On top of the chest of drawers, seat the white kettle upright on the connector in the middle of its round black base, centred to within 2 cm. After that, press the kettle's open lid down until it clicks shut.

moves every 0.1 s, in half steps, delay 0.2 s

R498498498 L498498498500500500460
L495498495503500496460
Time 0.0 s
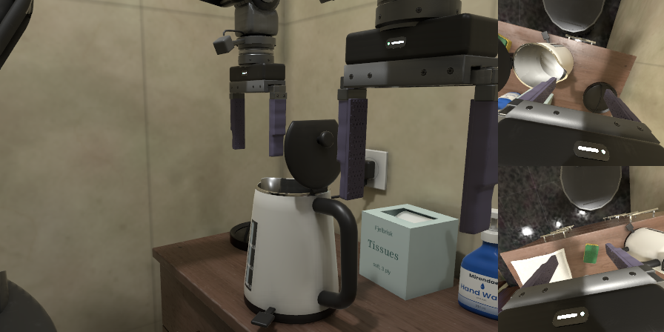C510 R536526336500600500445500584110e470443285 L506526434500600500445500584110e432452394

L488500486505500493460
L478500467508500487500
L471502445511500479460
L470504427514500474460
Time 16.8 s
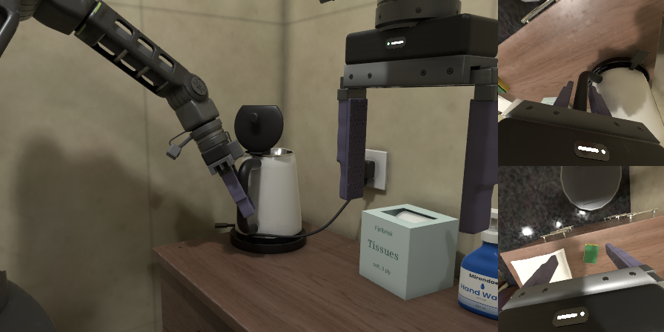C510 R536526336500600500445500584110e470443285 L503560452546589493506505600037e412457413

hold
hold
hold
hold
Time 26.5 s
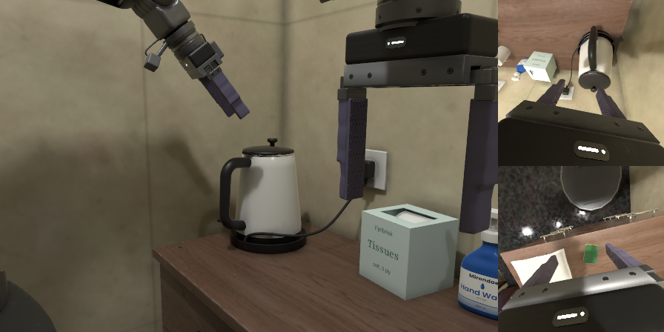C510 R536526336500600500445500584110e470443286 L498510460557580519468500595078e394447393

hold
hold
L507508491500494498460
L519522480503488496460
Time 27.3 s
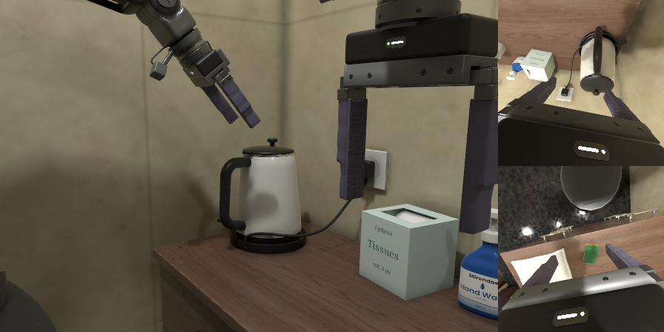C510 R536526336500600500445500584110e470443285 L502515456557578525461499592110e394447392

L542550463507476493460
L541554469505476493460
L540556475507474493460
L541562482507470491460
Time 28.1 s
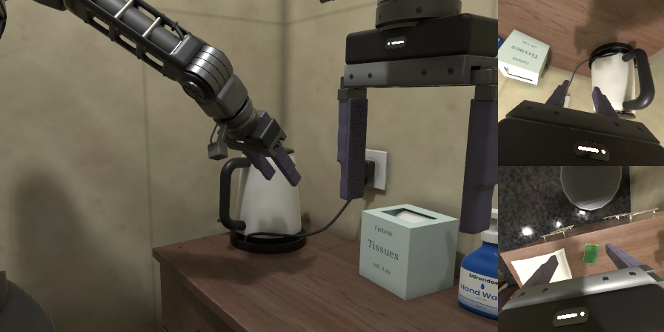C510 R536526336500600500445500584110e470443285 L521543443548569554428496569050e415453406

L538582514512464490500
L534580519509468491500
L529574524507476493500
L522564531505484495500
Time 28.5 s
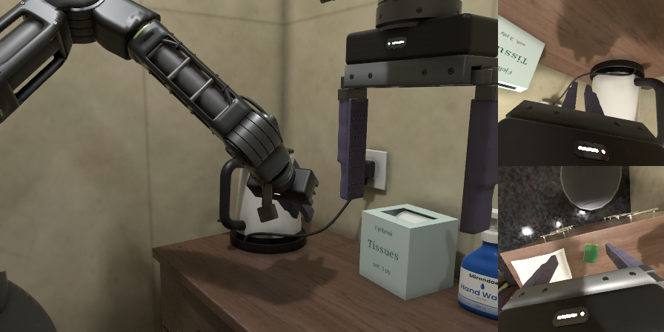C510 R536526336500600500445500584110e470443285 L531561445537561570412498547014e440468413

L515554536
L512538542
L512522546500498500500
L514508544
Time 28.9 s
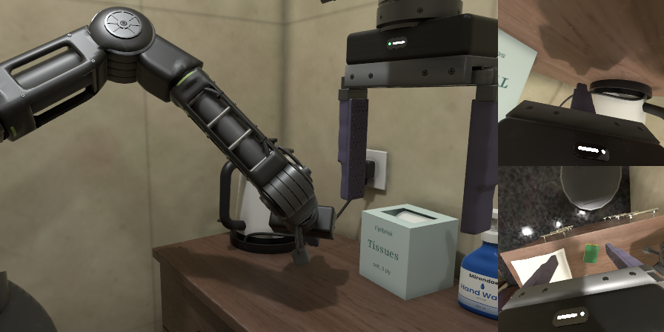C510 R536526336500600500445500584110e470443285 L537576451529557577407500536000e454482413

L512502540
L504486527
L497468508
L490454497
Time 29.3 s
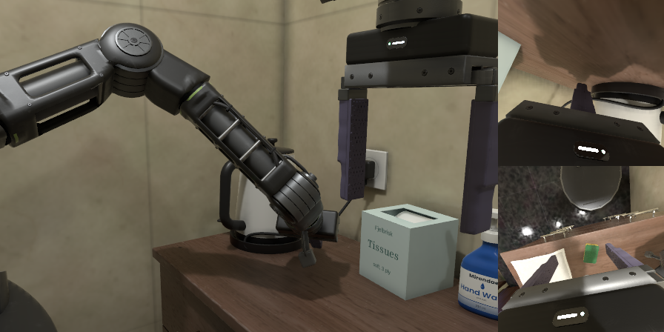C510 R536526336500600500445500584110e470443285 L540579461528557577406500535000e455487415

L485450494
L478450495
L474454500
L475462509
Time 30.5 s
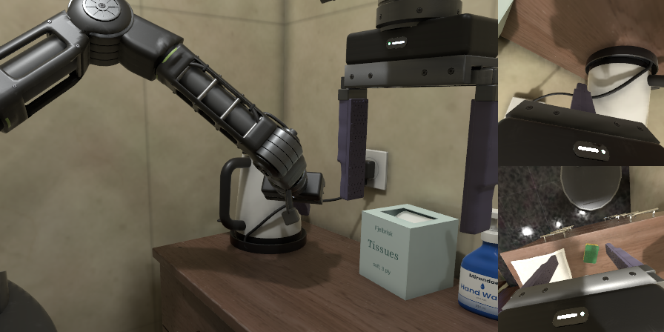C510 R536526336500600500445500584110e470443285 L533562464529557577406500535000e444474415

L482494453500500500540
L476488440500500500540
L474472430500500500540
L472460427500500500540
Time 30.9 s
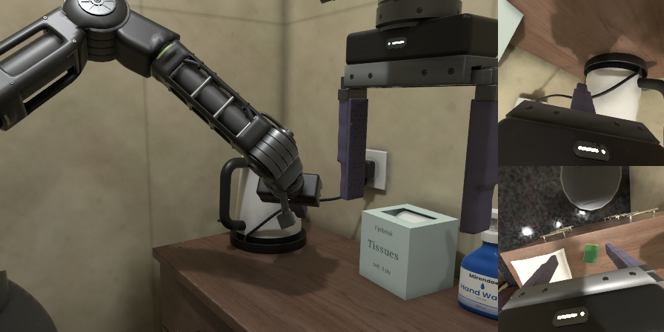C510 R536526336500600500445500584110e470443285 L531561456529557576407500536002e443473415

L474454430500500500540
L476458440500498500540
L482468455500498500540e490472468
L488480470500498502540e496480473
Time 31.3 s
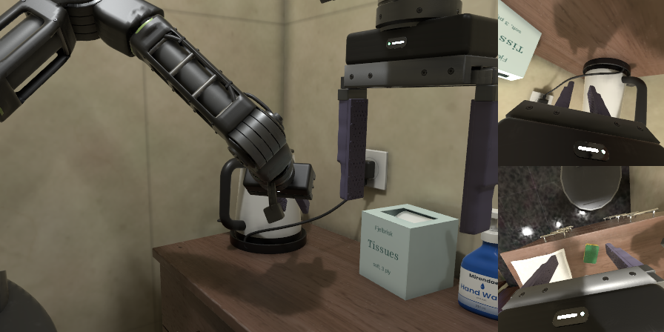C510 R536526336500600500445500584110e470443285 L525553441530557576407500536038e440465410

L494488483500500502540
L497496495500500500540
L498500502500500500540
hold
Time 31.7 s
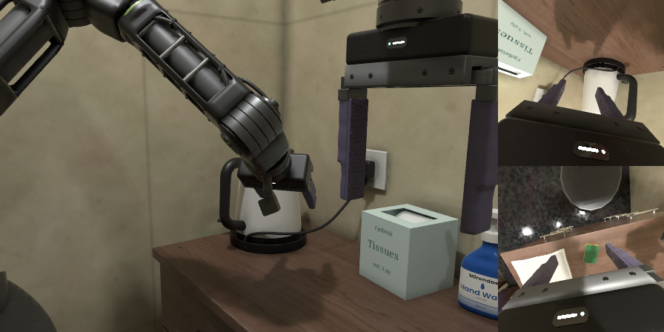C510 R536526336500600500445500584110e470443285 L523549436529557577407500536074e438461405

L498498500
hold
L498498498500500500460
L502506502500500500460
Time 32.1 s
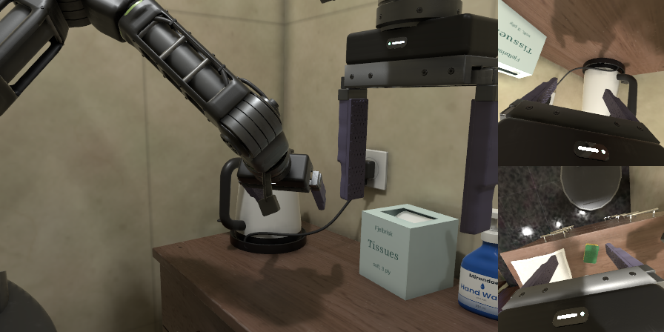C510 R536526336500600500445500584110e470443285 L523550436529557577407500536110e438461405

L509518509500500498460
L516532516500500498460
L522542519500500500460
L523546521500500500460
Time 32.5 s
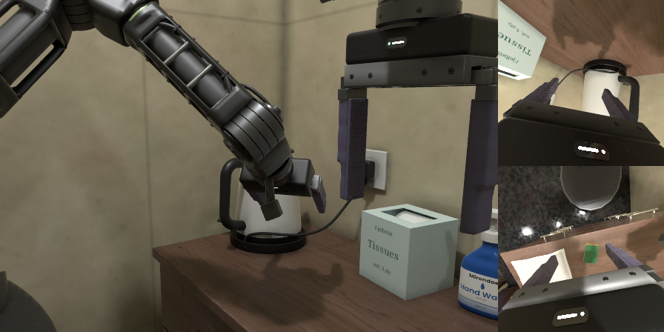C510 R536526336500600500445500584110e470443285 L524553437529557577407500536096e439462406

L525548522500500500460
L525548522500500500460
L525548522500500500460
L523548523500502498460
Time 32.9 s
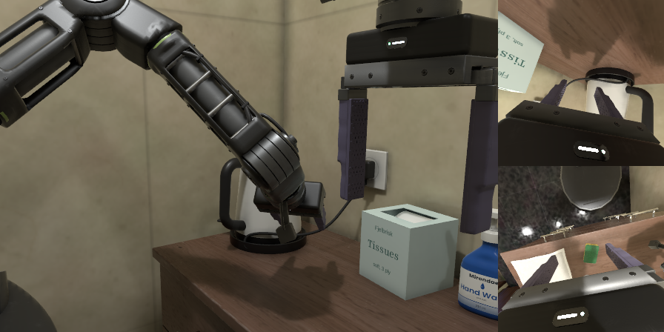C510 R536526336500600500445500584110e470443285 L530563442529558577406500535060e447469408

L523546523500502498460
L522540527500500500462
L520534531
L515524536
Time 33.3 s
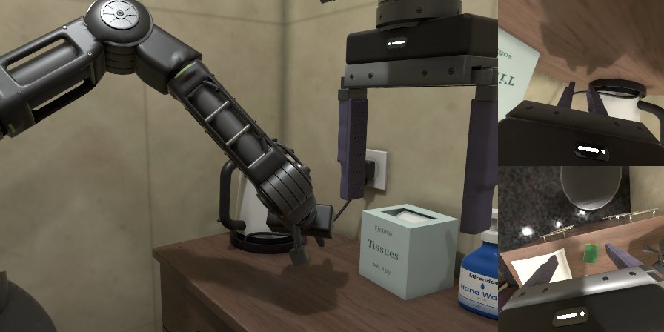C510 R536526336500600500445500584110e470443285 L536574448529557577406500535024e454478410

L513516538
L511510538
L507506537
L499504534
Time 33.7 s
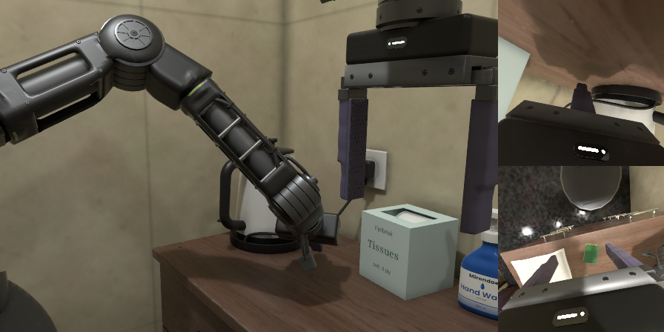C510 R536526336500600500445500584110e470443285 L540579456528558577406499535000e457484412

L490502529
L482500524
L479500519
L480498515
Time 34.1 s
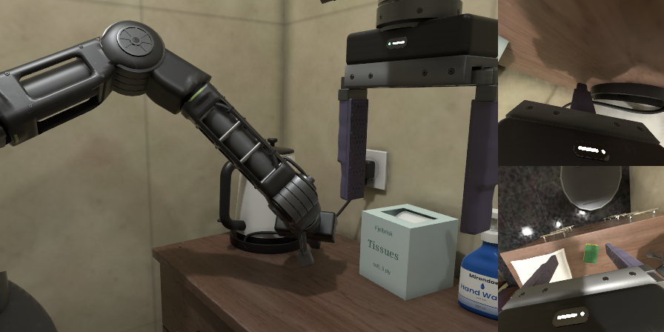C510 R536526336500600500445500584110e470443285 L539581463529557577406499535000e456486414

L482498512
L482498510
L485498508
L487498506
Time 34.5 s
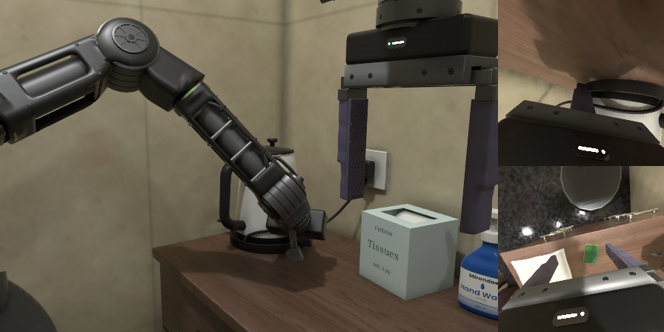C510 R536526336500600500445500584110e470443285 L535581467529557577406500535000e453485416

hold
hold
L496500501
hold
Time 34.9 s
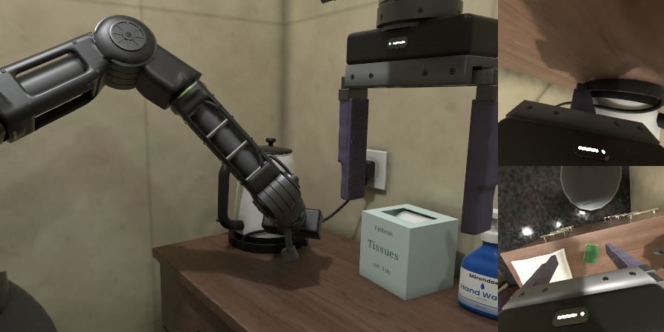C510 R536526336500600500445500584110e470443285 L534581467529558576407500536000e452484416

L501498492
L507498481
L506494458
L498488441500500500540
L488482430500500500540e500482488
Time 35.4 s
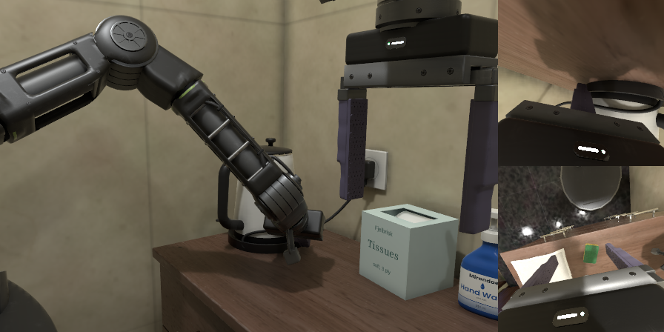C510 R536526336500600500445500584110e470443285 L535581465529558577406500535000e453484416

L479476422500500500540
L472464423500500500540
L472450423500500500540
L474442428500498500540
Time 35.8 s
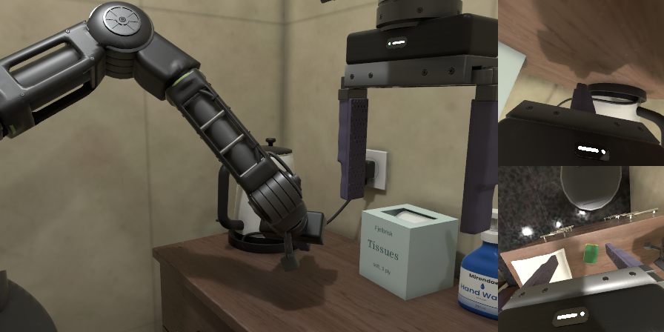C510 R536526336500600500445500584110e470443285 L531576449529558576407500536003e453479412

L475440432500498500540e482450457
L479450447500500500540e484456459
L485464462500500500540e488470470
L489480480500498500540e495484481
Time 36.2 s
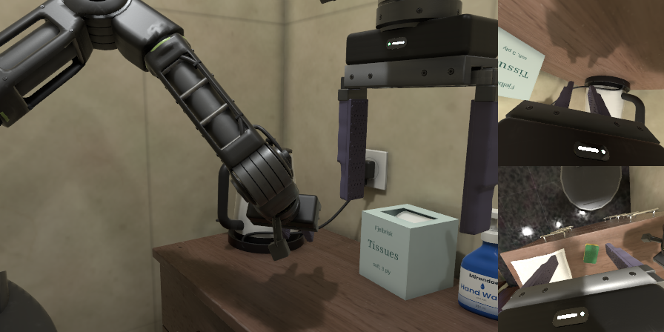C510 R536526336500600500445500584110e470443285 L526564434530557576407500536039e449469406

L495490491500498500540
L498496498500500500540
L500498500500500500540
hold
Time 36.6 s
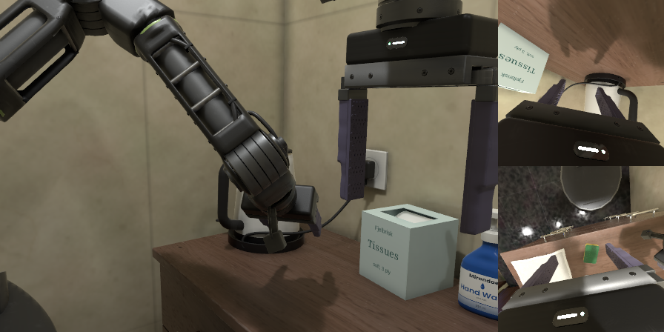C510 R536526336500600500445500584110e470443285 L524561430529557577406500535075e447465401

hold
hold
hold
hold
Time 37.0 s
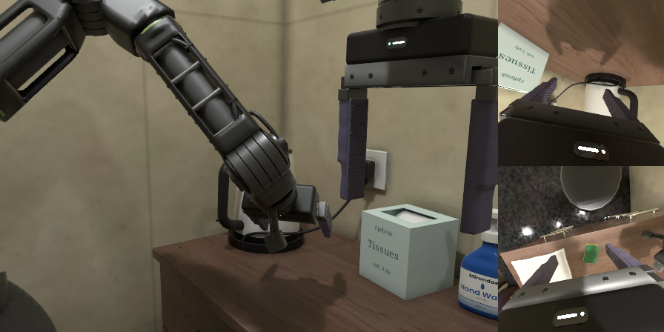C510 R536526336500600500445500584110e470443285 L525561430529557577406500535110e447465401

hold
hold
hold
hold
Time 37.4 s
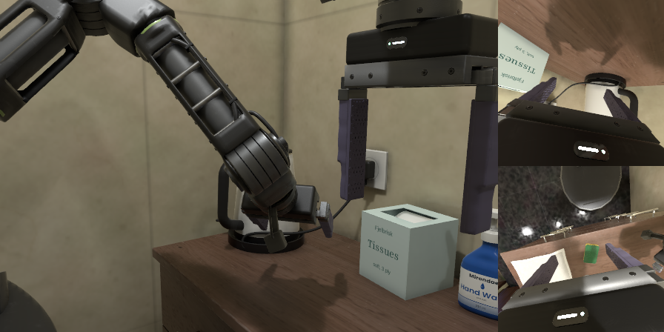C510 R536526336500600500445500584110e470443285 L525561430529557577406500535110e447465401

hold
hold
hold
hold
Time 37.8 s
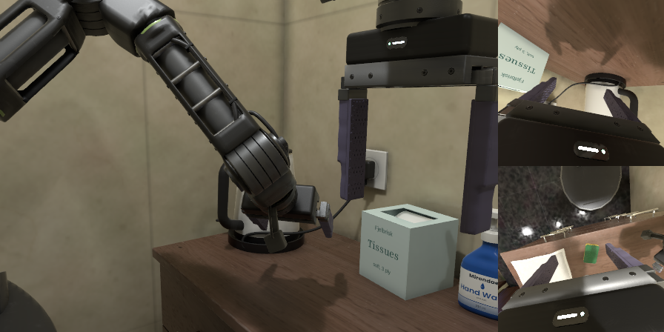C510 R536526336500600500445500584110e470443285 L525561430529557577406500535110e447465401

done
